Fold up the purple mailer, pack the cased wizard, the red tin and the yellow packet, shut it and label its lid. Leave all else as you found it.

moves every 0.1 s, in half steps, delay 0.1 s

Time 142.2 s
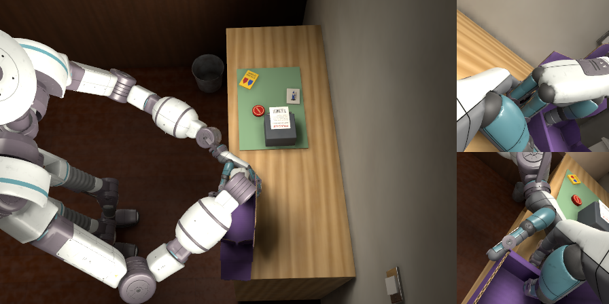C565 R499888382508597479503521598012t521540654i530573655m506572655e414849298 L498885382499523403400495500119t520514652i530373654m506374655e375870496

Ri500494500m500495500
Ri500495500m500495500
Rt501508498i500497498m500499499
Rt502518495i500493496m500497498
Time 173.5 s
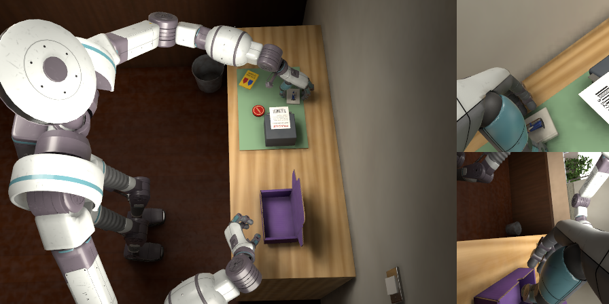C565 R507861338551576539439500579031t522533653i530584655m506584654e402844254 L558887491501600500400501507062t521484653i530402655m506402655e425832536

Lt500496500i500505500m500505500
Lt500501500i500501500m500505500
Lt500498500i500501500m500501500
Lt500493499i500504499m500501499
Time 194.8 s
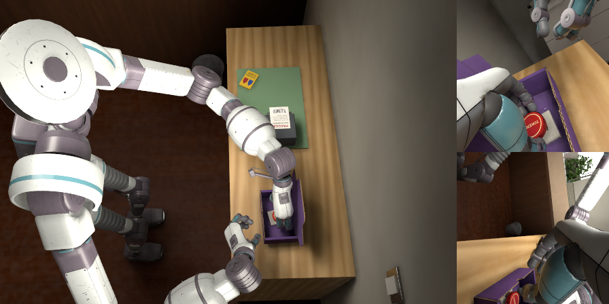C565 R507861338551576539439500579031t522533653i530584655m506584654e402844254 L534885360500600499478501598051t521477653i530406655m505406654e464842476

hold
Lt500502500i500499500m500499500
L500498500t500505500i500496500m500496500
L500492500t500507500i500494500m500493500
L500464500
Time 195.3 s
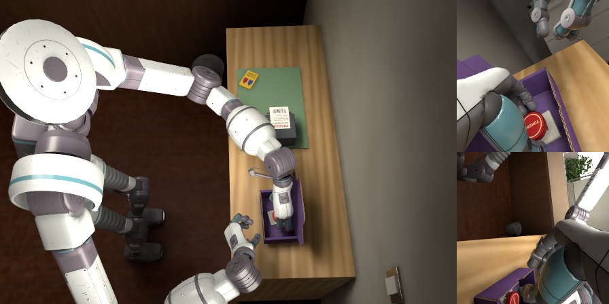C565 R507861338551576539439500579031t522533653i530584655m506584654e402844254 L534884360500600499478501598060t521482653i530402655m505402654e464842476

L500436502t500501500i500499500m501500500
L499422508t500502500i500498500m501499500
L498432514t500501500i500499500
L497448525t500504500i500496500m500495500
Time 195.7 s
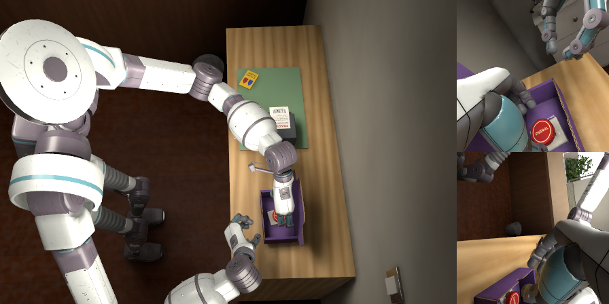C565 R507861338551576539439500579031t522533653i530584655m506584654e402844254 L534872361501600499478501598068t521486653i530398655m506398654e466838478

L496464531t500501500i500499500m500499500
L495480539t500504500i500496500m500496500
L494488543t500501500i500499500m500499500
L492494546t500504500i500496500m500496500
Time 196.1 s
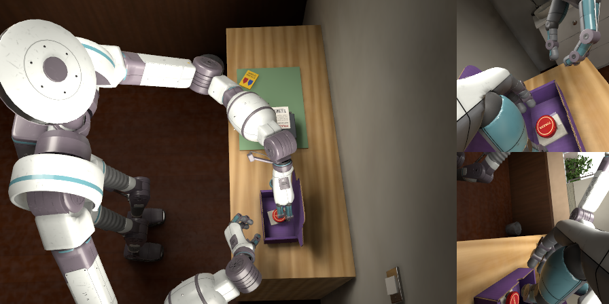C565 R507861338551576540439500579031t522533653i530584655m506584654e402844254 L533865368501600499478501598074t521489653i530395655m506395654e467835483

L492494546t500501500i500499500m500499500
L494496545t500504500i500496500m500496500
L494496545t500501500i500499500m500499500
L494496545t500504500i500496500m500496500
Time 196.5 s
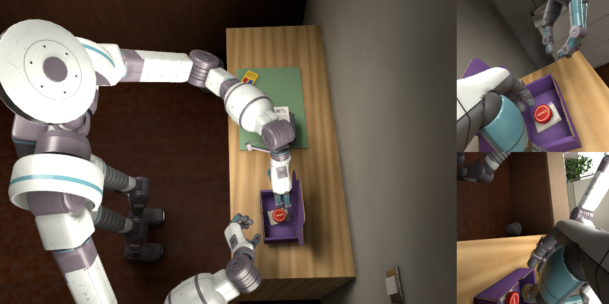C565 R507861338551576540439500579031t522533653i530584655m506584654e402844254 L531864377501600499478501598080t521492653i530392655m506391654e464835491

L494494545t500501500i500499500m500499500
L494494545t500504500i500496500m500496500
L494494547t500501500i500499500m500499500e483488541
L493496551t500504500i500496500m500496500
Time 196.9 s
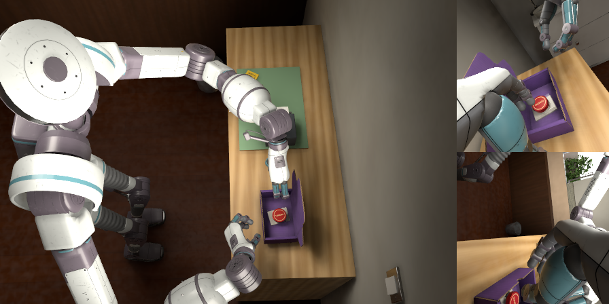C565 R507861338551576540439500579031t522533653i530584655m506584654e402844254 L530863386500600499478501598086t521495653i530389655m506388654e460835498

L492496560500504500500t500507500i500494500m500494500
L488500572500508500500t500510500i500491500m500491500
L486500587500512500500
L485500599500516502500
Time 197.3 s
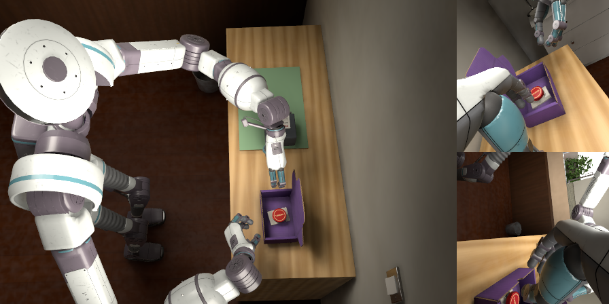C565 R507861338551576540439500579031t522533653i530584655m506584654e402844254 L528863399501600499482501598102t521503653i530381655m506381654e455833507

L484500607500518502500
L483502611500518502500
L483502613500518502500
L483502613500520502500
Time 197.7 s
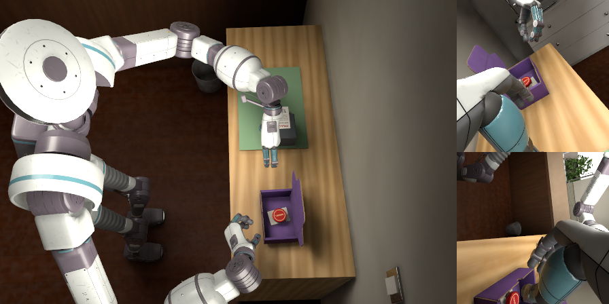C565 R507861338551576540439500579031t522533653i530584655m506584654e402844254 L524863421501600499494501600106t521506653i530379655m506379654e447829521

L483502613502520502500
L481504614502520502500e459470556
L483502613500520502500e461468552
L483500613500520502500e462468548
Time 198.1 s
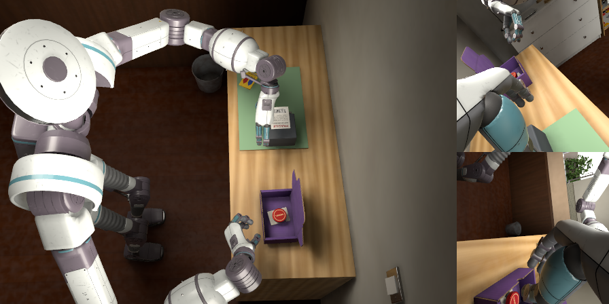C565 R507861338551576540439500579031t522533653i530584655m506584654e402844254 L520863444501600499508501600106t521506653i530379655m506379654e438824532

L483500613500518502500
L483502613502518502500
L483504613502520502500
L483504613502520500500
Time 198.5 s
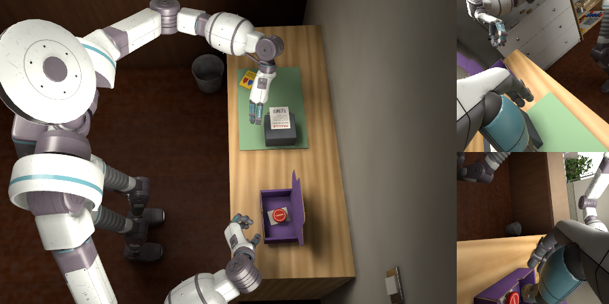C565 R507861338551576540439500579031t522533653i530584655m506584654e402844254 L517863466500600499521501598106t521506653i530379655m506379654e429819542

L483504613502520500500
L483502613500520502500
L483504611502520502500e479470523
L485506609502518502500e481472521
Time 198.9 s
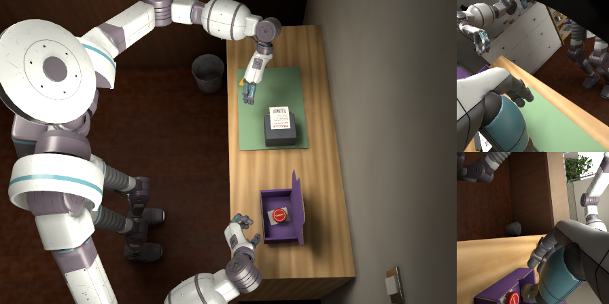C565 R507861338551576540439500579031t522533653i530584655m506584654e402844254 L513864489500600498535502594106t521506653i530379655m506379654e423814548

L488512603502516502500e486478516
L494528586502514502500
L503542568502512502500
L516564544502510500500
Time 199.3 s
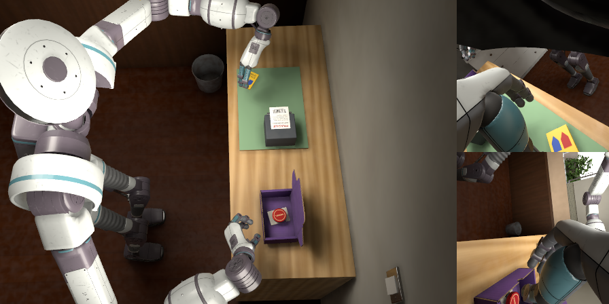C565 R507861338551576539439500579031t522533653i530584655m506584654e402844254 L511867509500600499545501589106t521506653i530379655m506379654e419809551

L523576523
L519558505
hold
L500502500502500500500
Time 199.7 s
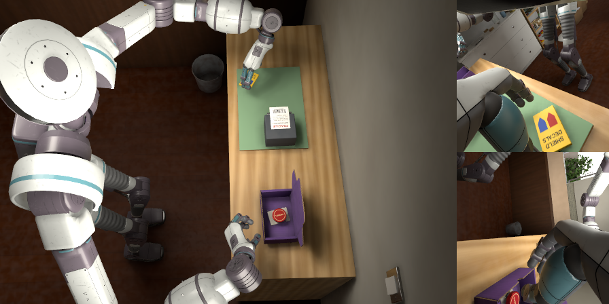C565 R507861338551576539439500579031t522533653i530584655m506584654e402844254 L515879513500600499548501588106t521506653i530379655m506379654e423814547

hold
hold
hold
hold
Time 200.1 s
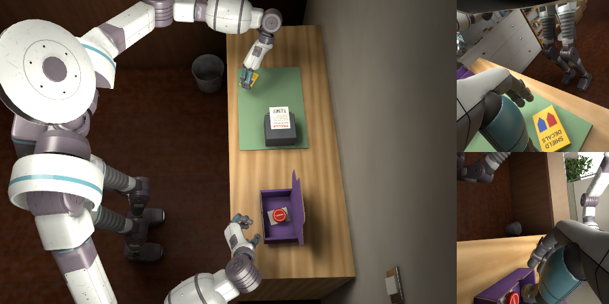C565 R507861338551576539439500579031t522533653i530584655m506584654e402844254 L514879513500600499548500588106t521506653i530379655m506379654e423814547

L502500498
hold
hold
hold
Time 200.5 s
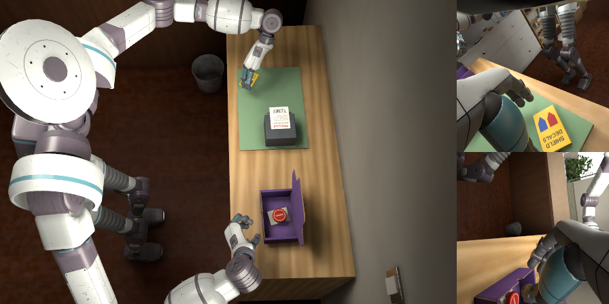C565 R507861338551576539439500579031t522533653i530584655m506584654e402844254 L515879513500600500548500588106t521506653i530379655m506379654e423814547

L489514506500502500500t501498500i499501500m500501500
L479526509t501494501i499503500m500502500
L475532509500502500500t500498500i500501500
L483530506t500496500i500504500m500505500
L490532503t500499500i500501500m500501500
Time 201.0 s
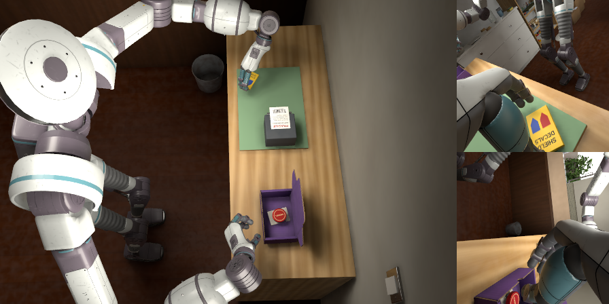C565 R507861338551576539439500579031t522533653i530584655m506584654e402844254 L511883514500600500549500587101t522502653i530381655m506381654e421815548

L496532501t500495500i500503500m500502500
L500520500t500499500i500501500m500502500
Lm500501500
Lt500495500i500503500m500503500
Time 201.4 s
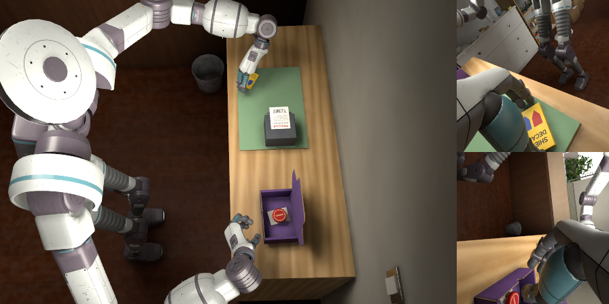C565 R507861338551576539439500579031t522533653i530584655m506584654e402844254 L510888515500600499549501587096t522499653i530384655m506383654e420817548

Lt500494501m500503501
L500506502
Lt500494501i500502501m500504501
L500504502i500502500
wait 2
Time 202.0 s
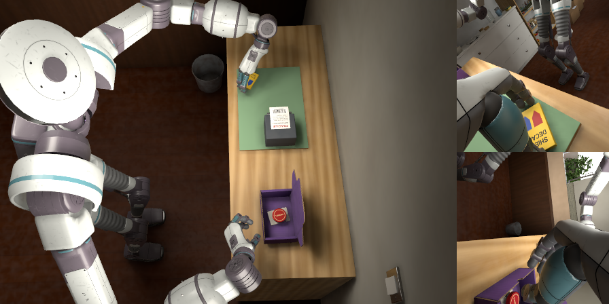C565 R507861338551576539439500579031t522533653i530584655m506584654e402844254 L510888515500600499549501587090t522497654i530389655m506383654e420817548

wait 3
L500506500
hold
L500508500
L500510502
hold
hold
L500504502
L500502502
L500500502
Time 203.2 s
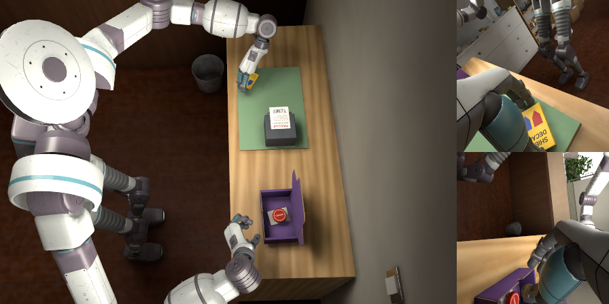C565 R507861338551576539439500579031t522533653i530584655m506584654e402844254 L510888515500600499549501587090t522496654i530389655m506384654e420817547

hold
Lt500497500m500503500
hold
Lt500498500i500501501m500502500
Lt500498500m500502500
Li500502500
hold
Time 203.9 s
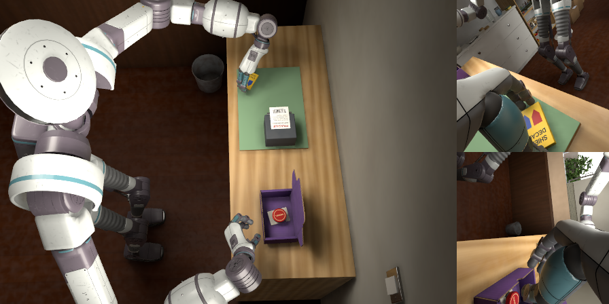C565 R507861338551576539439500579031t522533653i530584655m506584654e402844254 L510888515500600500549500587084t522492654i530389655m506388655e420817548

hold
L500500500t500498500m500501500
Lm500502500
Lt500497500
Li500502500
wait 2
Li500502500
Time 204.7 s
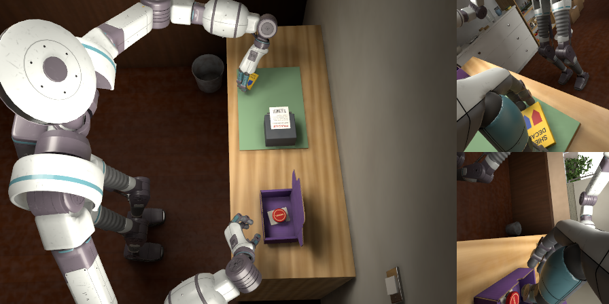C565 R507861338551576539439500579031t522533653i530584655m506584654e402844254 L510888515500600500549500587082t522492654i530390655m506389655e420817548

hold
L498498500
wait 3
L500496500
L500492500
